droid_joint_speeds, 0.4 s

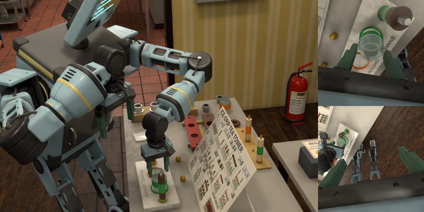R joints 117 37 -64 112 -72 115 -100, 399 -166 434, 0 0 -100, 0 -100 0, 110. L joints 106 20 -111 113 -103 72 -113, 363 50 108, 0 0 -100, -49 -87 0, 55. Torso joints 458. Base. Camera 1149 -885 1055, -55 68 -48, 79 61 -6

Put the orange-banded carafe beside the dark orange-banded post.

[0.00, 0.00, 0.00, 0.00, 0.00, 0.00, 0.00, 0.00, 0.06, 0.02, 0.04, 0.06, 0.06, 0.04, 0.00, 0.49, 0.000, 0.000, 0.000, 0.000]
